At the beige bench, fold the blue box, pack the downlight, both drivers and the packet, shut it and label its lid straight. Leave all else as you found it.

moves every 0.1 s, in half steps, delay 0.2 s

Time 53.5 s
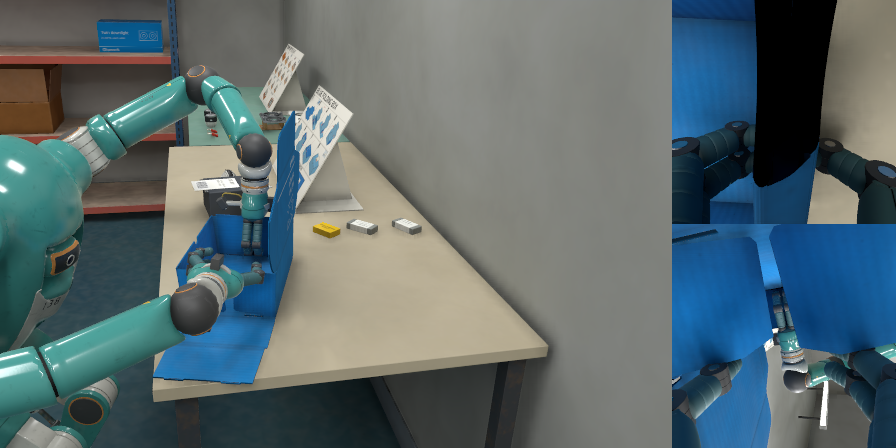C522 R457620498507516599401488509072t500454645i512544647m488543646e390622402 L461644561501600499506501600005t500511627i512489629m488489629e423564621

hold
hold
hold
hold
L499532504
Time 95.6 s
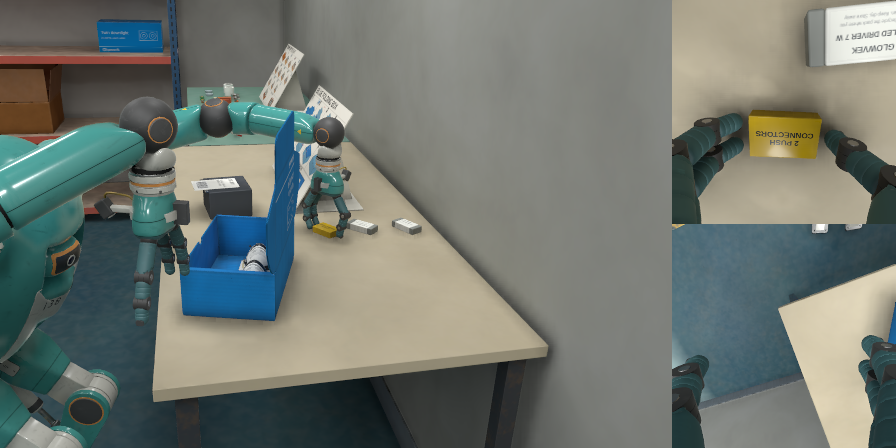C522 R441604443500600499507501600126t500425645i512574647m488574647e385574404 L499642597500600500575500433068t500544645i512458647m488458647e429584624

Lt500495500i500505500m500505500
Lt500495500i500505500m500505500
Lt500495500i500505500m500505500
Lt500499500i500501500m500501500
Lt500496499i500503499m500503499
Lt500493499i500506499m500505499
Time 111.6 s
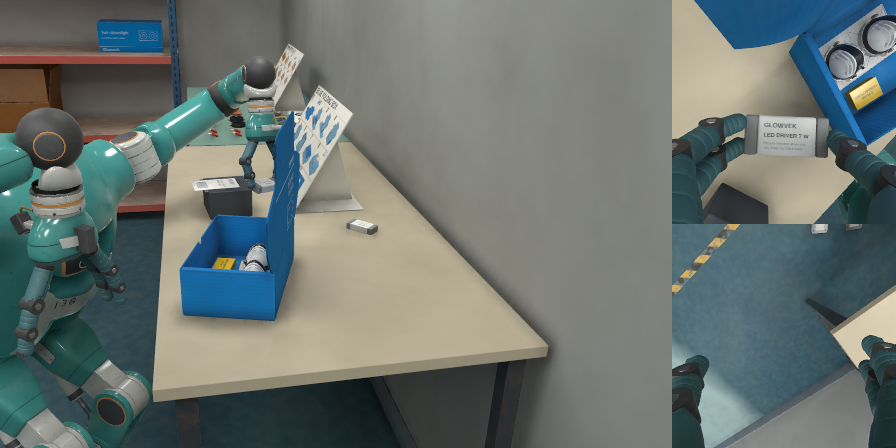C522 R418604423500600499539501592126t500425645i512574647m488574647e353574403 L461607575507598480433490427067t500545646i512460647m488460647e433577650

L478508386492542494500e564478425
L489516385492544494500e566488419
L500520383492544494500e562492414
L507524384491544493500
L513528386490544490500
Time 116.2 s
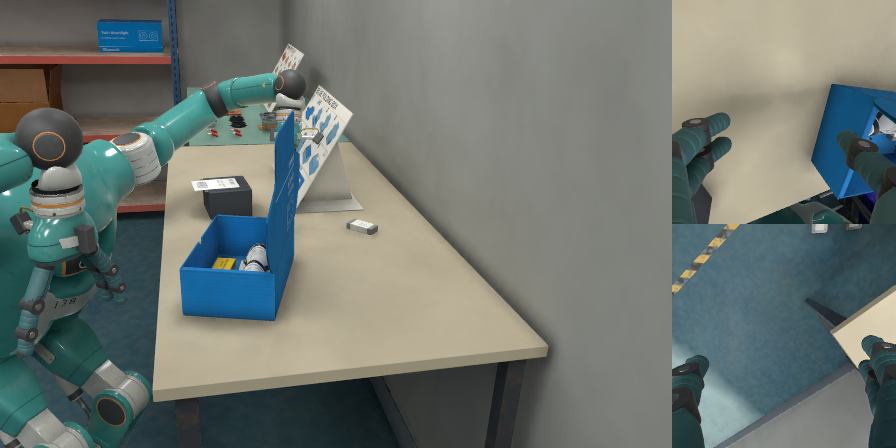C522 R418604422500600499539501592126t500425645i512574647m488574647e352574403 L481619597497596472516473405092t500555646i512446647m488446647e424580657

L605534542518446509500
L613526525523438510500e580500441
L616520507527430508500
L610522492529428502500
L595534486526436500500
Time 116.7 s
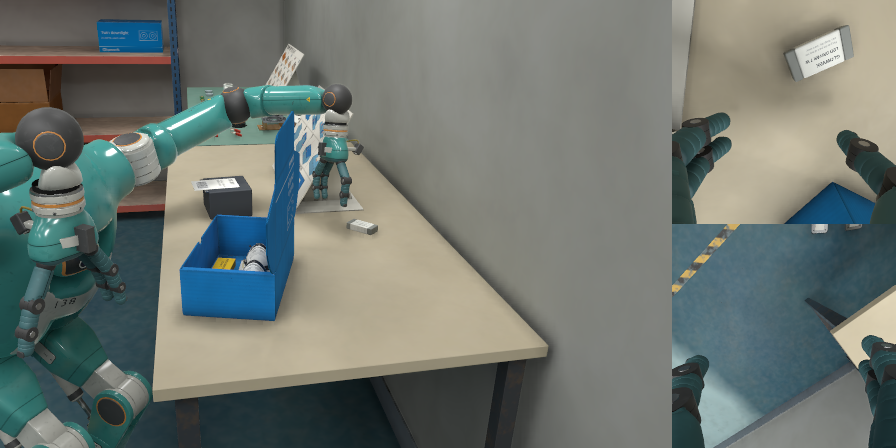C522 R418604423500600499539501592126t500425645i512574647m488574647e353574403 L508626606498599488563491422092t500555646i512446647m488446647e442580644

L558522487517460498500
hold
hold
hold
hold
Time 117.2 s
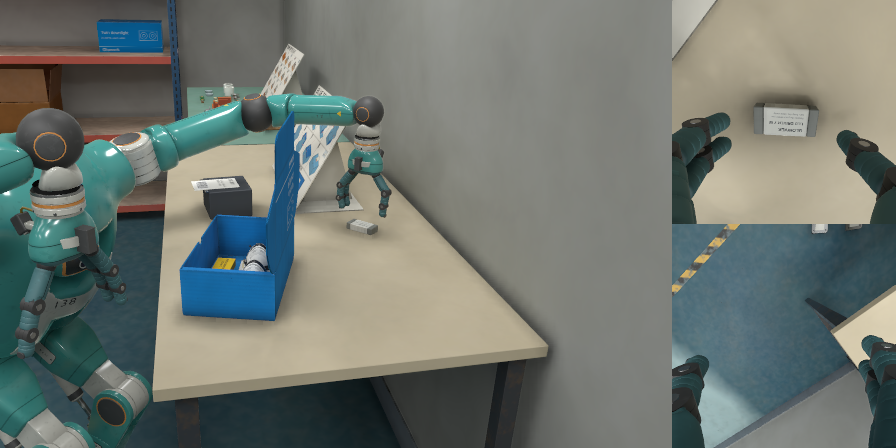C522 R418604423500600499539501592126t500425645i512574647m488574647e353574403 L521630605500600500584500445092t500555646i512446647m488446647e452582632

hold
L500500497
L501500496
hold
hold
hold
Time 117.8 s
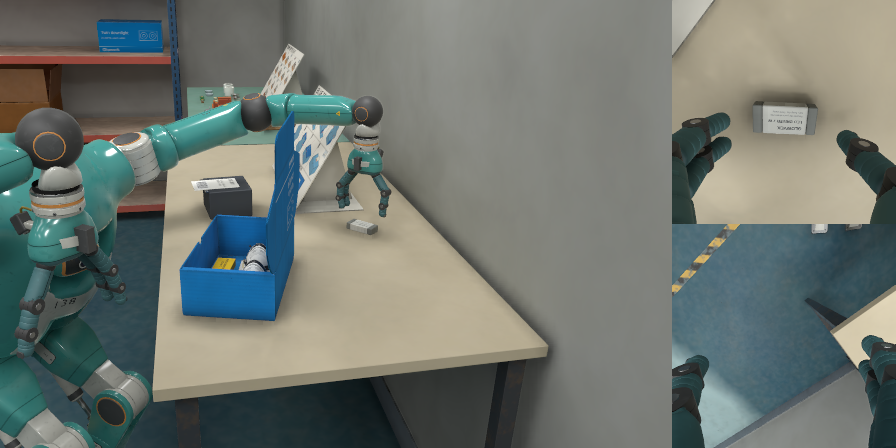C522 R418604422500600499539501592126t500425645i512574647m488574647e352574403 L521630604501600500583500445092t500555646i512446647m488446647e452582632

L497520495
L493542489
L495552493
L498550499
L499530502
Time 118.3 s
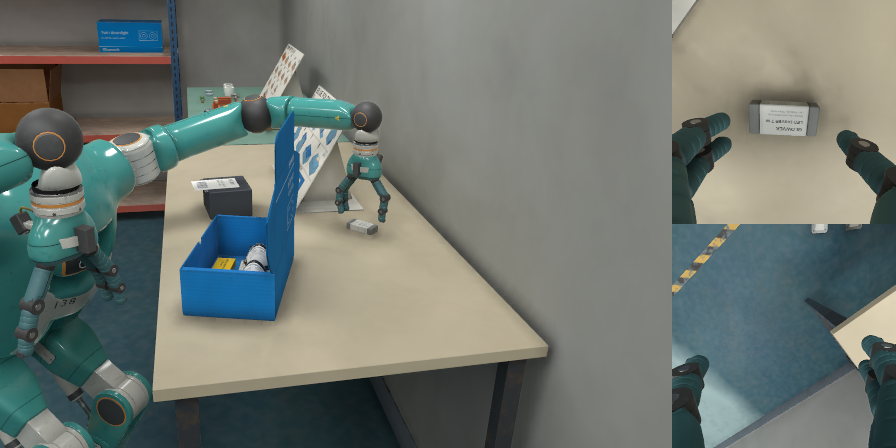C522 R418604422500600499539501592126t500425645i512574647m488574647e352574403 L520638602501600500583500445092t500555646i512446647m488446647e452584633

L500510500
hold
Lt500493500i500503500m500503500
Li500504500m500504500
Li500504500m500504500
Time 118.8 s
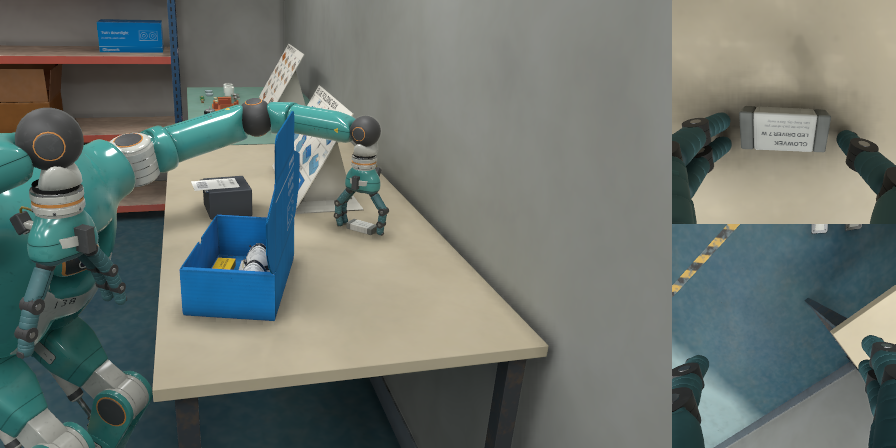C522 R418604422500600499539501592126t500425645i512574647m488574647e352574403 L520642602500600500583500445091t500554646i512446647m488446647e452585633

Lt500499500i500504500m500504500
Li500504500m500505500
Lt500499500i500504500
Lt500498500i500504500m500505500
Lt500497500i500505500m500505500
Lt500497500i500505500m500505500
Lt500497500i500505500m500505500
Lt500497500i500505500m500505500
Lt500502500i500505500m500505500
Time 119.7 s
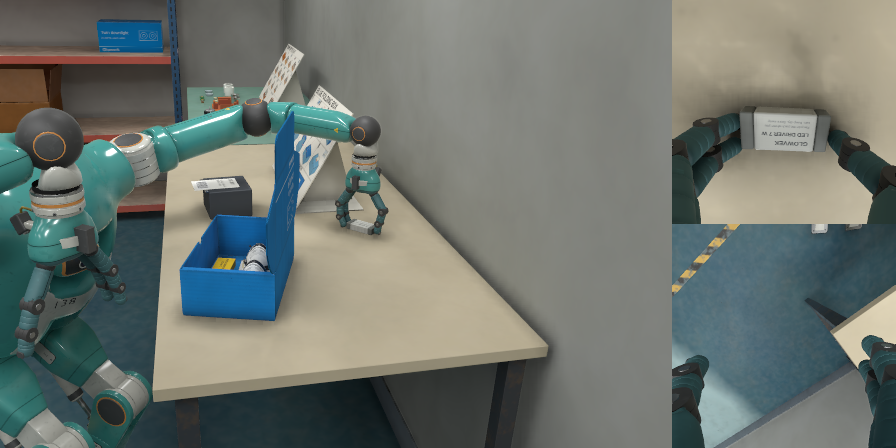C522 R418604422500600499539501592126t500425645i512574647m488574647e353574403 L520641602501600500583500445072t500546646i512457647m488457647e452585633

Lt500498500i500502500m500502500
Lt500492499i500504499m500504499
Lt500485499i500507499m500507499
Lt500485499i500509499m500509499
Lt500485499i500512499m500512499
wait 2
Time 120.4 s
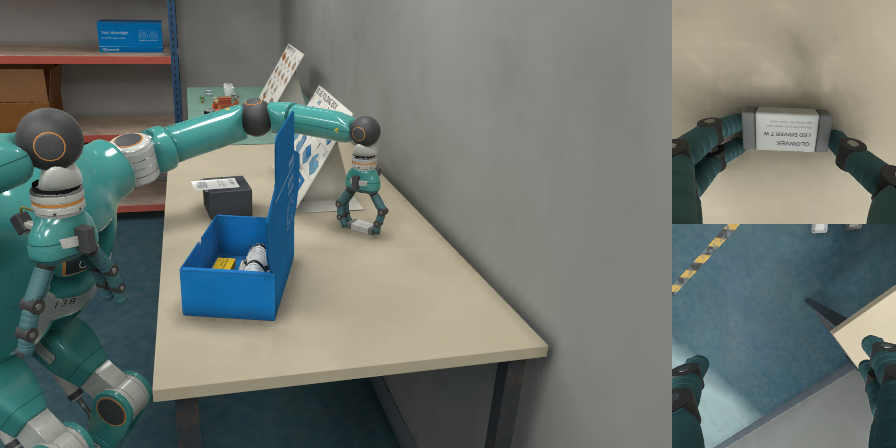C522 R418604422500600499539501592126t500425645i512574647m488574647e353574403 L520641602501600500583500445068t500545645i512460647m488460647e452585633

hold
hold
hold
L499500502
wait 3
L500486500
L496468502
L476444504500504500500
L451430507499508502500
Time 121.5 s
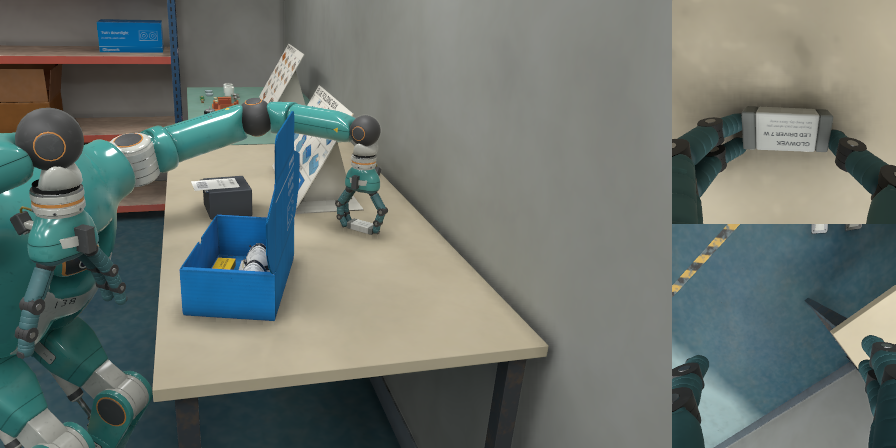C522 R418604422500600499539501592126t500425645i512574647m488574647e353574403 L520639603501600500583500445068t500545645i512460647m488460647e452584634

L420448508499514502500
L396476510500518500500
L384490505500522500500
L382492499500524503500
L384488483500524503500
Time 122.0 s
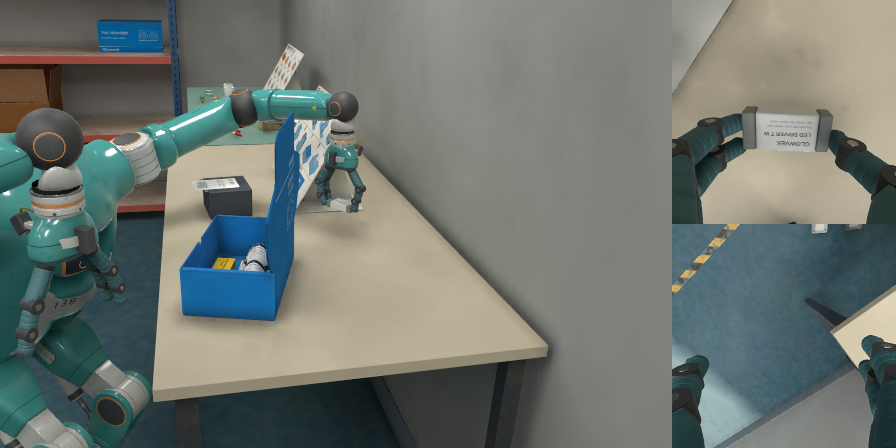C522 R418604423500600499539501592126t500425645i512574647m488574647e353574403 L500627605501600500576499435068t500545645i512460647m488460647e437580648

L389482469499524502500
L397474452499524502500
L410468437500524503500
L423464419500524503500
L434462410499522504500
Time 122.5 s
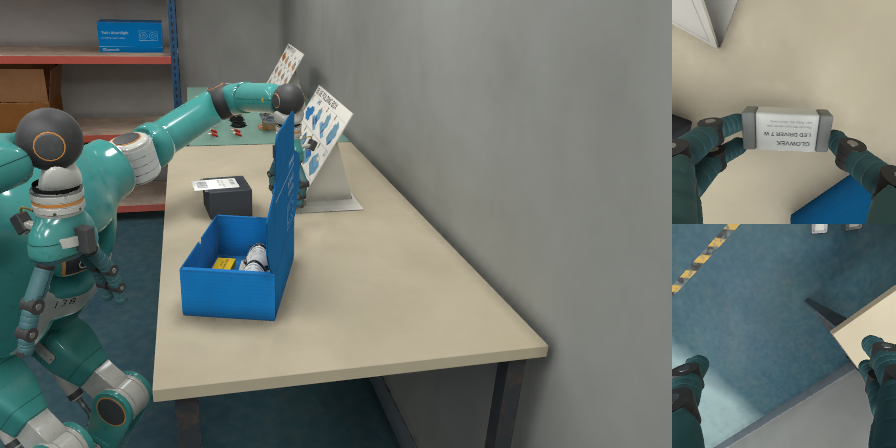C522 R418604423500600499539501592126t500425645i512574647m488574647e352574403 L471622597502600500560499420068t500545645i512460647m488460647e427579655

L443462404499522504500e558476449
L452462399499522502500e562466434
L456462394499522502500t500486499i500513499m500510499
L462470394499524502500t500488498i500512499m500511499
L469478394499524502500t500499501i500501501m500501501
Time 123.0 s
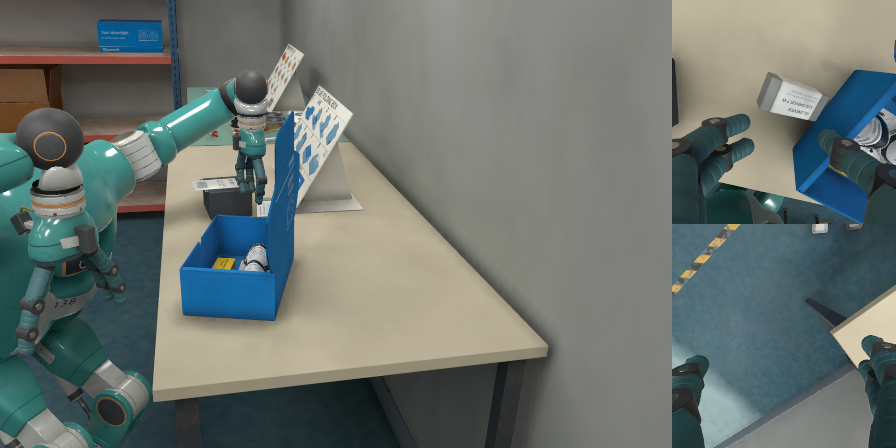C522 R418604423500600499539501592126t500425645i512574647m488574647e353574403 L455612571501600500542500409046t500533645i512469646m488470646e443572639

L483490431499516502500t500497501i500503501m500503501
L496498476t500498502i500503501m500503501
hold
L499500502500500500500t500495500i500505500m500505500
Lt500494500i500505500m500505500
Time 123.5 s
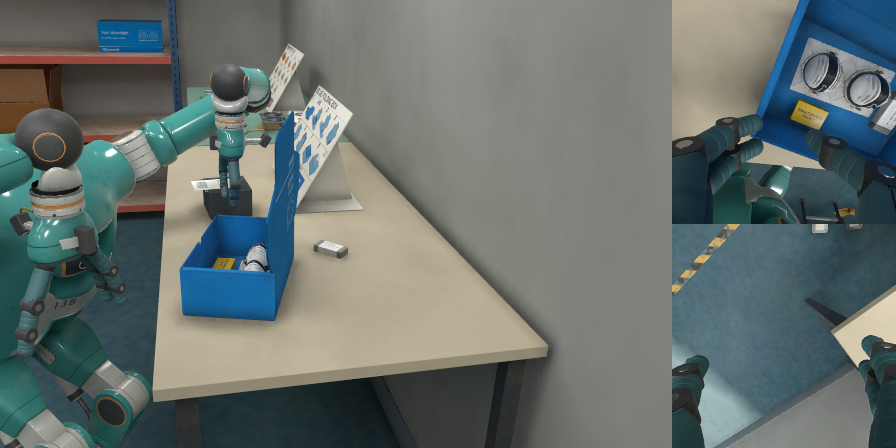C522 R418604422500600499539501592126t500425645i512574647m488574647e353574403 L449608554500600500528500404033t500526646i512476647m488476646e451568626

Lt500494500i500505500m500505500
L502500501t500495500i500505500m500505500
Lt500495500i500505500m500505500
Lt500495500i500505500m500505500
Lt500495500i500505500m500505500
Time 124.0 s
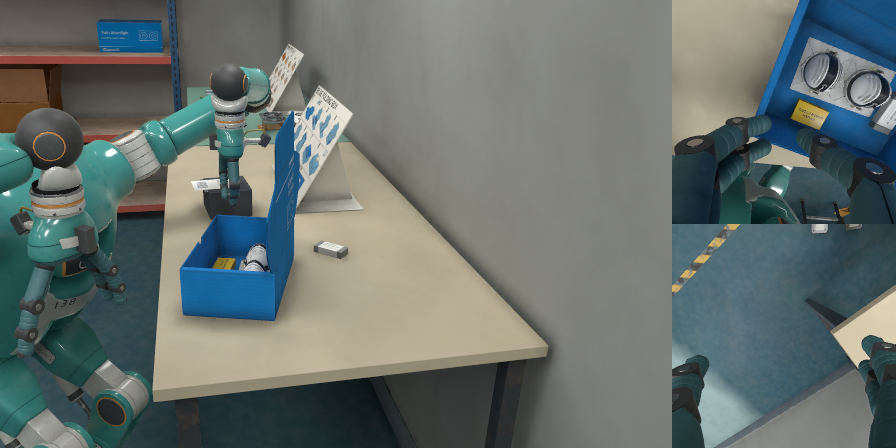C522 R418604423500600499539501592126t500425645i512574647m488574647e353574403 L449608554500600501528500404018t500518646i512483647m488483646e451568626

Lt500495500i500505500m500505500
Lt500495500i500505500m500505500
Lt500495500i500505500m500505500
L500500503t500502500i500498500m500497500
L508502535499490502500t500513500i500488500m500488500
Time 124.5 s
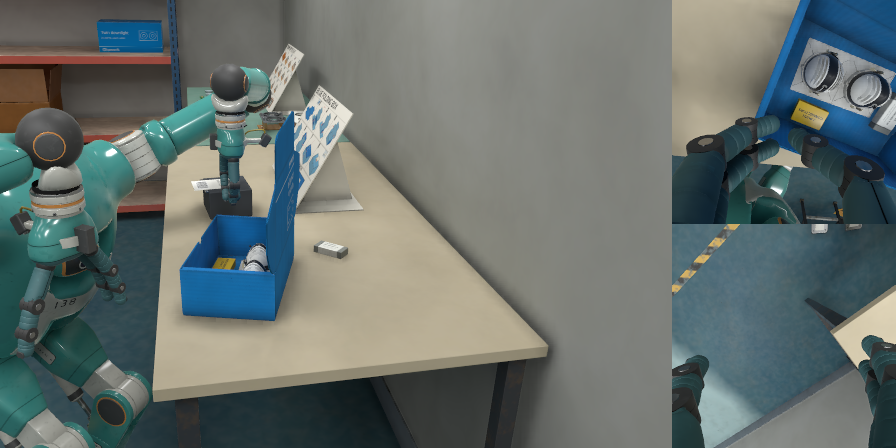C522 R418604422500600499539501592126t500425645i512574647m488574647e353574403 L449608554500600501528500404004t500511646i512490647m488490647e451568626

L519506576496478502500t500521500i500479500m500479500
L527520602495470503500t500525500i500474500m500474500
L530534610495468503500t500527500i500473500m500473500
L536540607495468503500t500527500i500473500m500473500
L542542605496468505500
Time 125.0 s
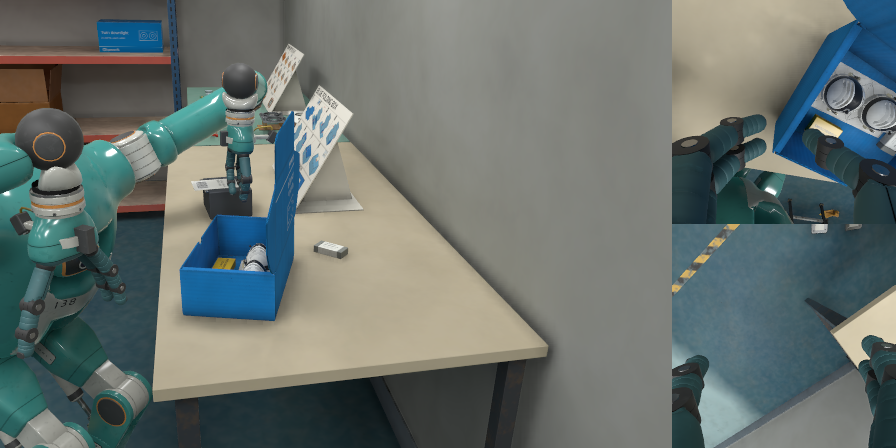C522 R418604423500600499539500592126t500425645i512574647m488574647e353574403 L454611571498600497544498410047t500533646i512469647m488469647e439575645

L557542596496466505500t500510499i500489499
L571542584496466505500i500496499
L591538556495470506500
L607532523495474506500
L612524487495478506500
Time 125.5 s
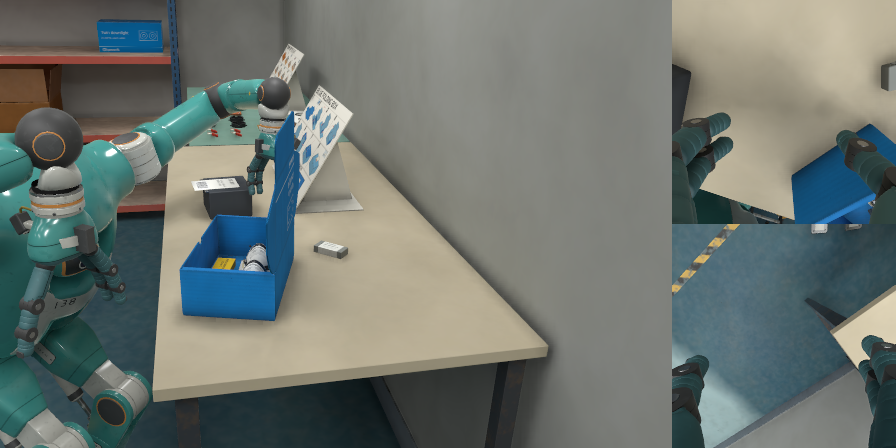C522 R418604423500600499539500592126t500425645i512574647m488574647e353574403 L472623597494599490572497430092t500555645i512446647m488446647e425580656

L610514457493482505500e584500439
L596506430495484503500e587496426
L580500408498486503500e581492416
L553508397500486503500e570500420
L529518395500486500500e552504434
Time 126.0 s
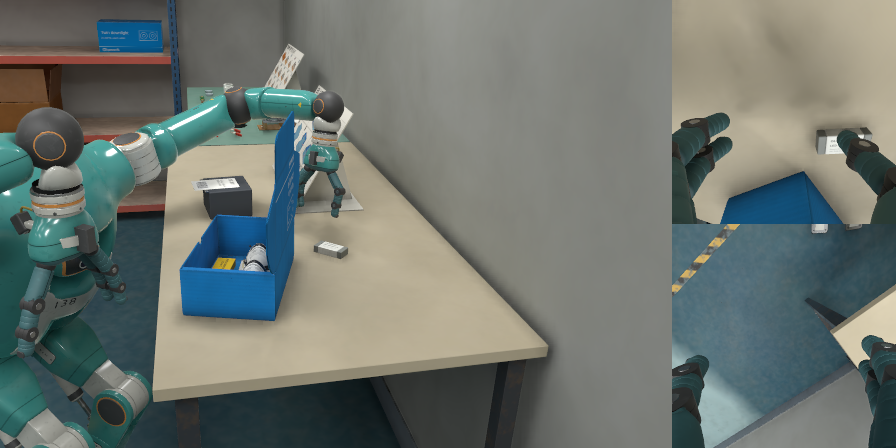C522 R418604423500600499539501592126t500425645i512574647m488574647e353574403 L497627588490598484582499443092t500555645i512446647m488446647e446580639

L509518431500490500500
L499504472
L499498494
hold
L500502500
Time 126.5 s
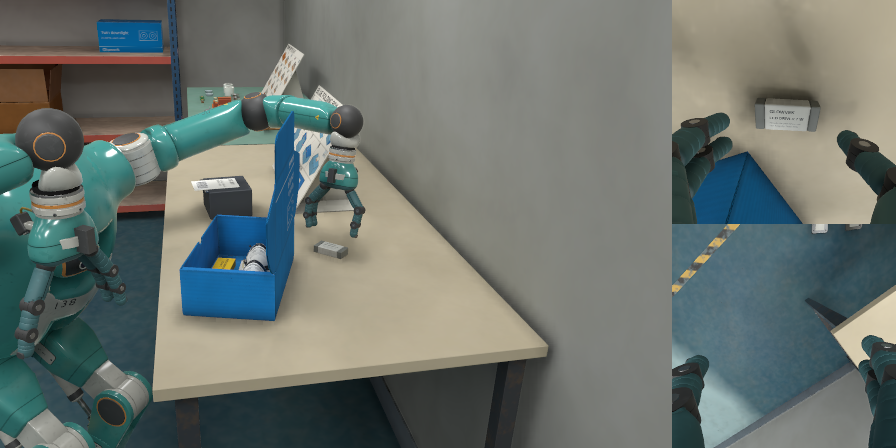C522 R418604422500600499539501592126t500425645i512574647m488574647e353574403 L502630570490598484587500450092t500555645i512446647m488446647e453580630

L500518497
L499538494
L499550494
L498550496
L497534498
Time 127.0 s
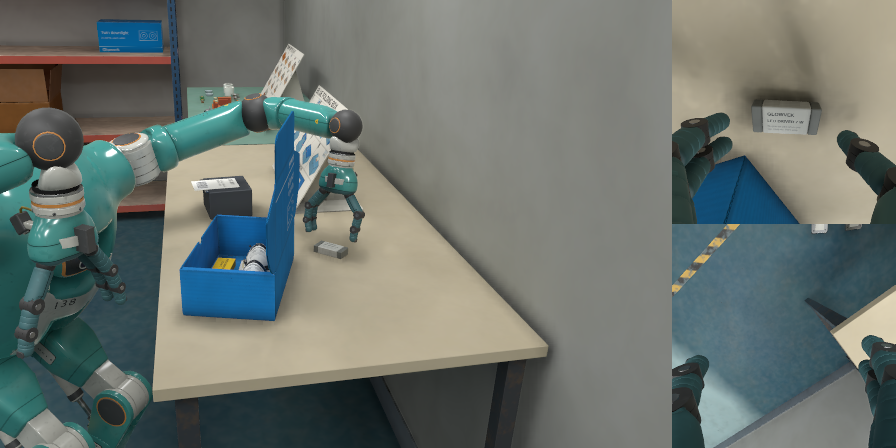C522 R418604422500600499539501592126t500425645i512574647m488574647e353574403 L502635570490598483587500450092t500555645i512446647m488446647e454583630

hold
hold
Lt500494500i500503500m500502500
Lt500492500i500505500m500504500
Li500505500
Lt500498500i500505500m500504500
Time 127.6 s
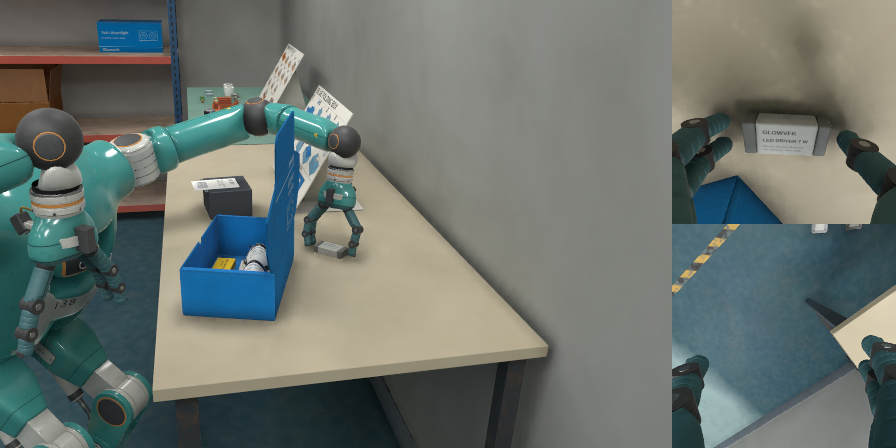C522 R418604422500600499539501592126t500425645i512574647m488574647e353574403 L502641569490598483587500450086t500551645i512448646m488448647e454584630

Li500505500m500504500
Li500505500m500504500
Lt500498500i500505500m500504500
Lt500497500i500505500m500504500
Lt500496500i500505500m500505500
Li500505500m500505500
Lt500501500i500501500m500505500
Lt500502500m500505500
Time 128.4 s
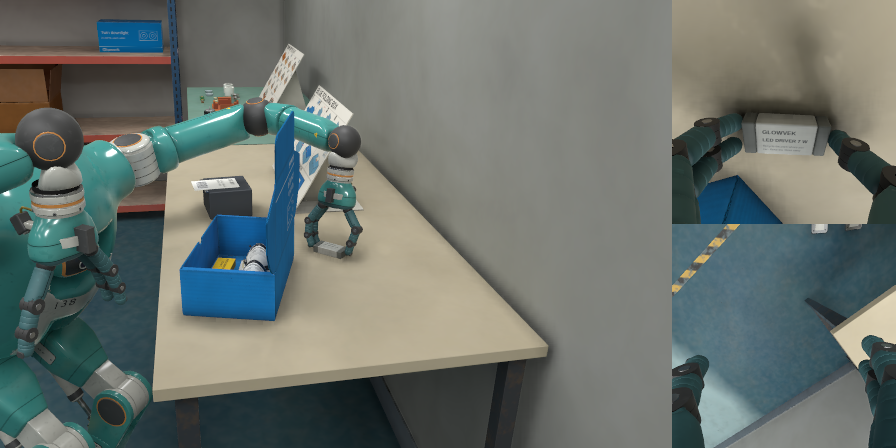C522 R418604422500600499539501592126t500425645i512574647m488574647e353574403 L502641569490598483587500450071t500546645i512458647m488458647e454584630

Lt500498500i500501500m500501500
Lt500490500i500506500m500504500
Lt500484499i500511499m500508499
Lt500482498i500513498m500511498
Lt500484498m500512498
Lt500483498i500514498m500513498
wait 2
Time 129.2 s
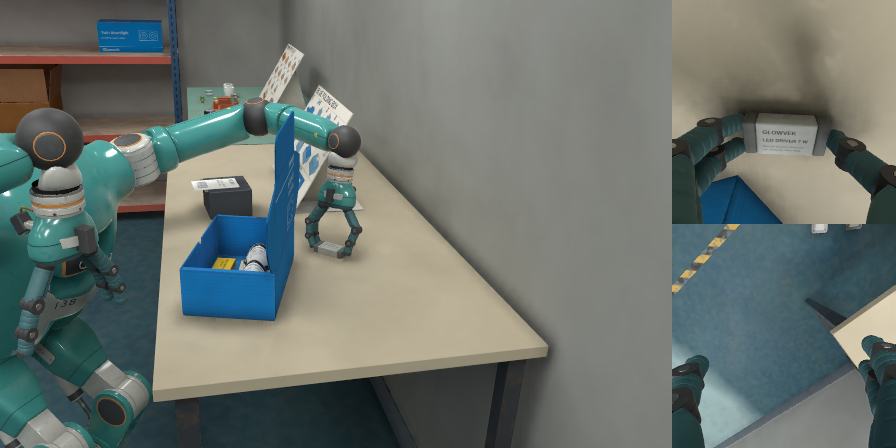C522 R418604422500600499539501592126t500425645i512574647m488574647e353574403 L502641569490598483587500450067t500544645i512460646m488460647e454584630

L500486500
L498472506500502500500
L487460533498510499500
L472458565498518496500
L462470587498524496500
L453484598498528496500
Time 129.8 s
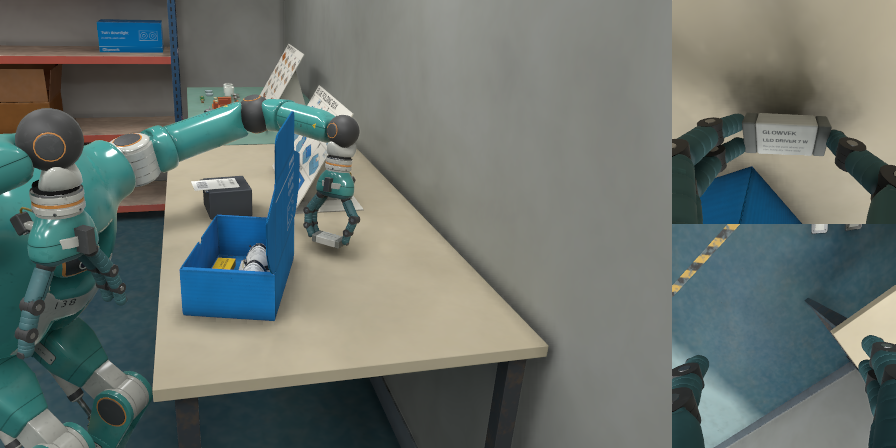C522 R418604422500600499539501592126t500425645i512574647m488574647e353574403 L499634576491598483583498444067t500544645i512460646m488460646e449582636

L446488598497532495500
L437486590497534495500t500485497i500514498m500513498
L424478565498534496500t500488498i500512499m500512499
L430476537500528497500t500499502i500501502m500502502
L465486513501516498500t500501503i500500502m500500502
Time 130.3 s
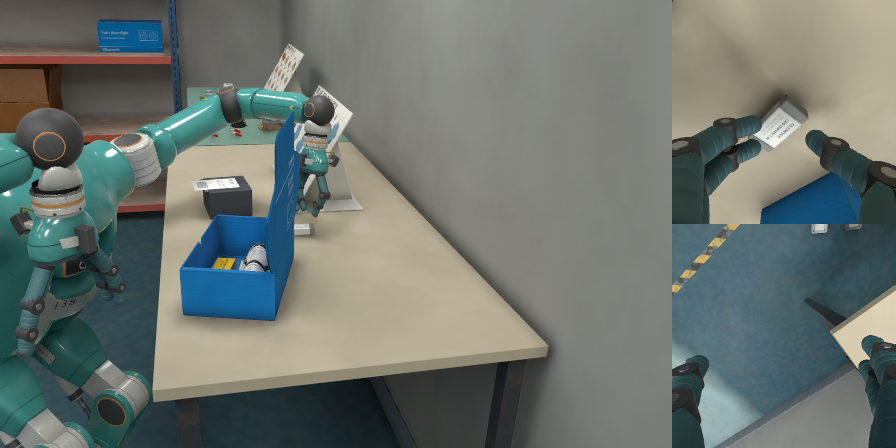C522 R418604423500600499539500592126t500425645i512574647m488574647e353574403 L483629600491598484563493422029t500523643i512478644m488477644e429581654

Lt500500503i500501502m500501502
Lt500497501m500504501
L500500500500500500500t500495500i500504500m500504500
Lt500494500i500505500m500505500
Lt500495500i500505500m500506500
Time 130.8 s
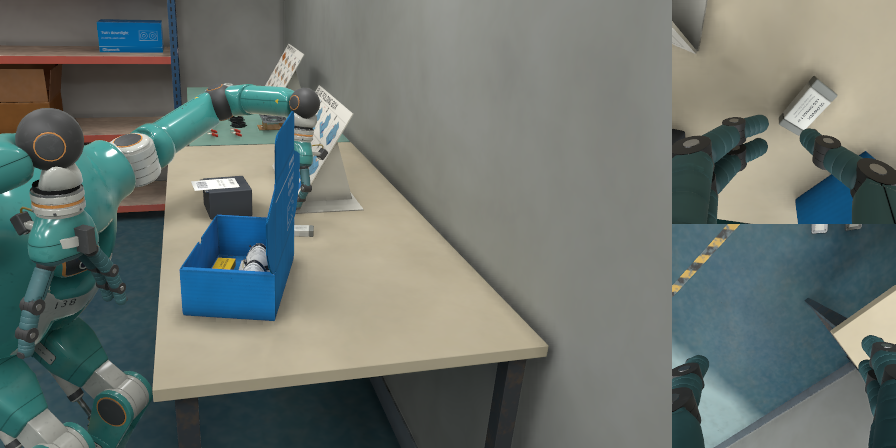C522 R418604422500600499539501592126t500425645i512574647m488574647e353574403 L478627602491598485557493418023t500520646i512480646m488480647e426581656

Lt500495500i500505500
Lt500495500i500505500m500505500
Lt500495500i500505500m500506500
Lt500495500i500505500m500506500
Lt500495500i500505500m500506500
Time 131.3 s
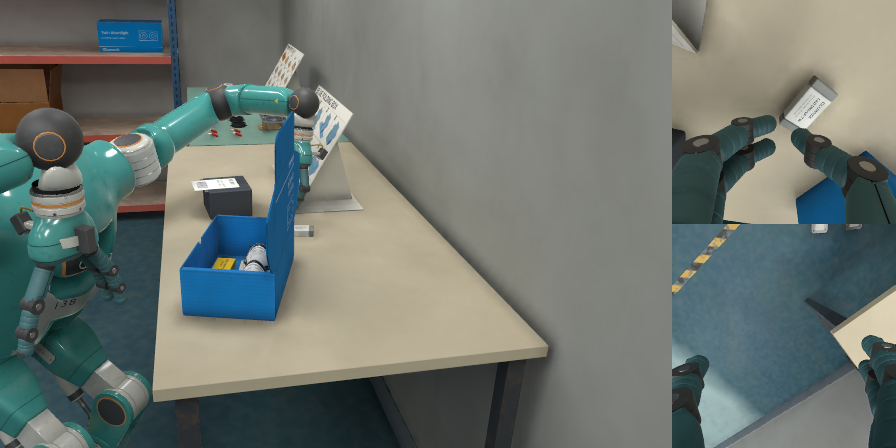C522 R418604422500600499539501592126t500425645i512574647m488574647e353574403 L478627602491598485557493418009t500513646i512487647m488487647e426581656

Lt500495500i500505500m500506500
L501500498500494500500t500508500i500493500m500493500
L502502497503480500500t500518500i500484500m500482500
L503504492504468501500t500523500i500479500m500480500
L505504491504464501500t500527500i500475500m500476500
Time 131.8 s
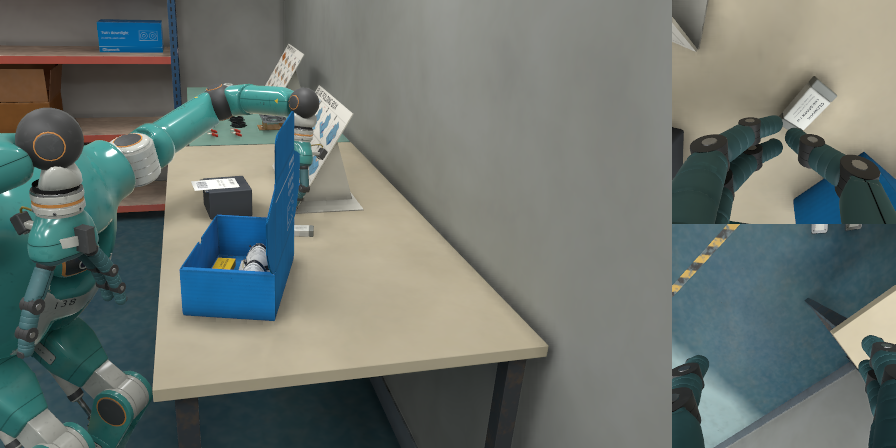C522 R418604422500600499539501592126t500425645i512574647m488574647e353574403 L478627601492599485562493422014t500516646i512485647m488486647e426581656

L505504491504464501500t500528500i500471500m500472500
L505504491504462501500t500524500i500474500m500473500
L505504491504462501500m500482499
L503504492504464501500i500492499m500491499
L503504492504464501500t500502499
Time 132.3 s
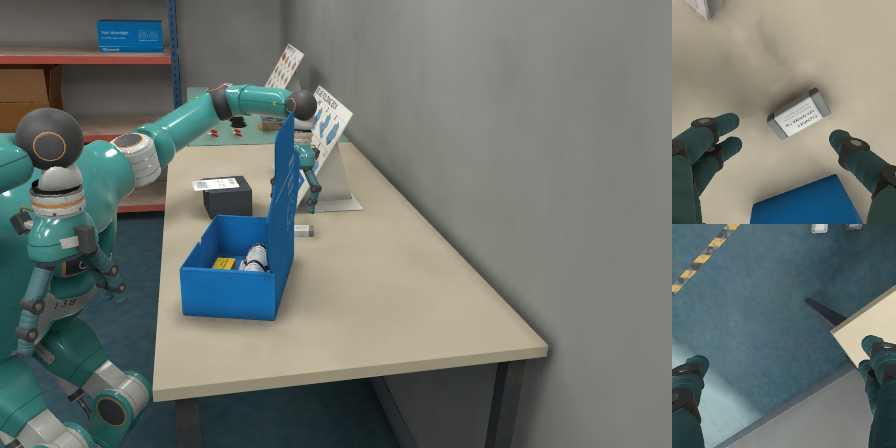C522 R418604422500600499539501592126t500425645i512574647m488574647e353574403 L480629599496599487587497451089t500554646i512447647m488448647e427581655

L505502491504464501500
L505502491504464501500
L505504491504464501500
L505506491504464501500
L505504491504464501500
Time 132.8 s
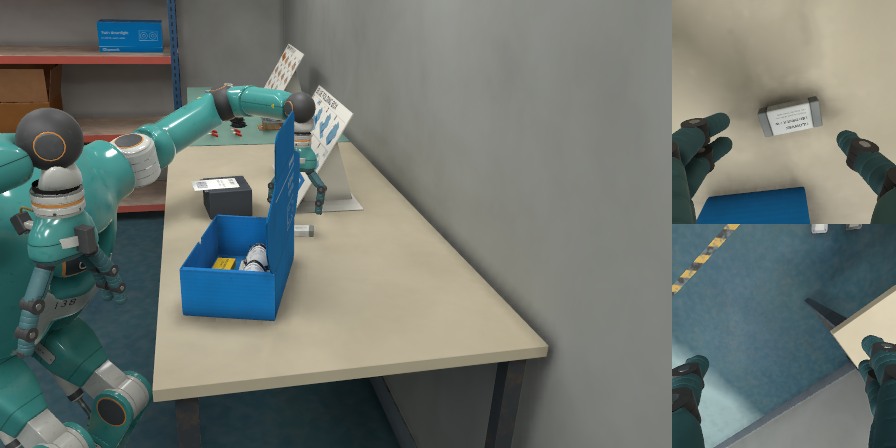C522 R418604422500600499539501592126t500425645i512574647m488574647e353574403 L481629597499600490598499480092t500555645i512446646m488446647e429581654

L505502494503468502500
L502502497502482501500
hold
hold
L501522498
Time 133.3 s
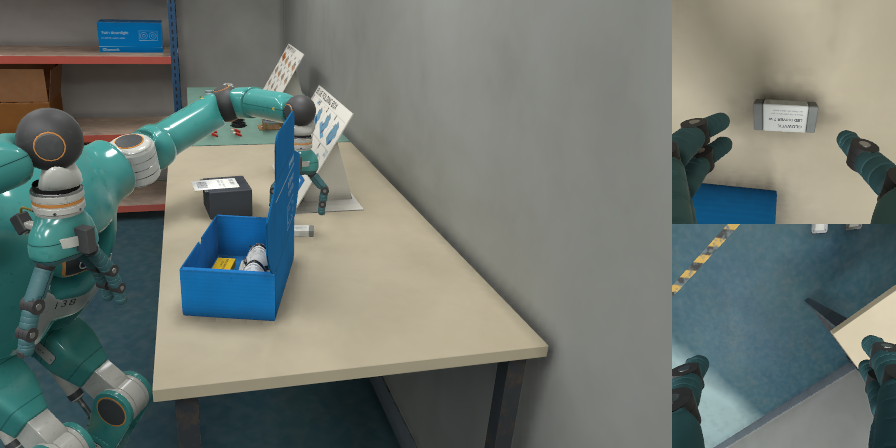C522 R418604422500600499539501592126t500425645i512574647m488574647e353574403 L482630595500600493600500502092t500555645i512446646m488446647e431581653

L502544497
L500554497
L500548497
L500530500
hold
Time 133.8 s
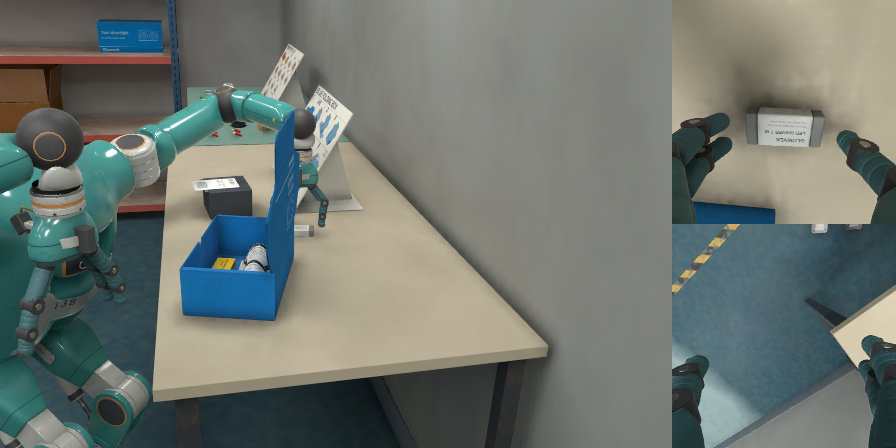C522 R418604422500600499539501592126t500425645i512574647m488574647e353574403 L482640595500600493600500502092t500555645i512446646m488446647e431582653

hold
Lt500494500i500505500m500504500
Lt500493500m500505500
Li500506500
Lt500498500i500506500m500505500
Li500506500m500505500
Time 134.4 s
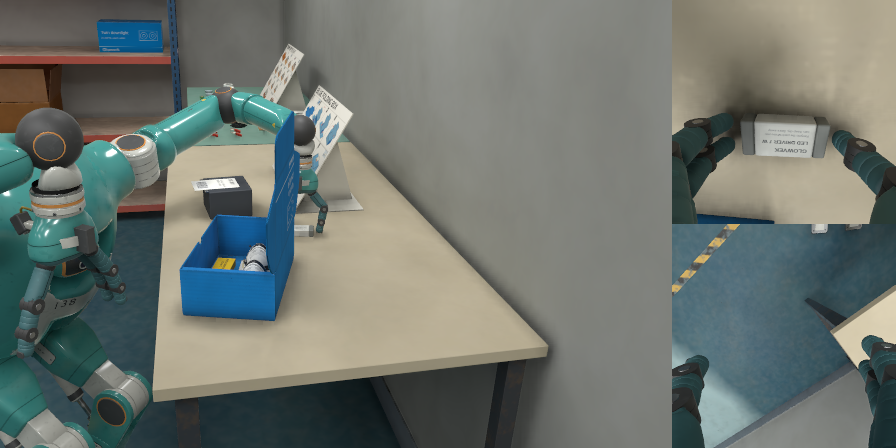C522 R418604422500600499539501592126t500425645i512574647m488574647e353574403 L482642595500600493600500502082t500549645i512450646m488450647e431582653

Lt500499500i500505500m500505500
Lt500497500i500505500m500505500
Lt500496500i500505500m500505500
Li500505500m500505500
Lt500496500i500505500m500505500
